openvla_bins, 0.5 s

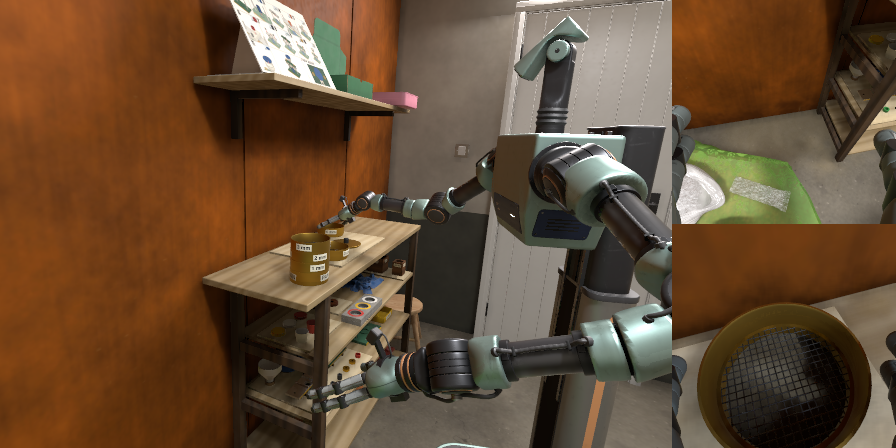R -19 0 1752, -62 42 66, 67 -14 73, 126, tips 0 -80 143, 12 79 144, -12 78 144. L 14 299 717, -68 37 64, 64 -11 76, 126, tips 0 75 145, 12 -74 147, -12 -74 147. Base. Camera 449, 4 -97 -22

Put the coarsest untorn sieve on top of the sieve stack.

127 139 131 128 128 128 255 128 131 129 128 126 128 128 126 129 128 128 128 128 128 128 255 128 128 128 128 128 128 128 128 128 128 128 128
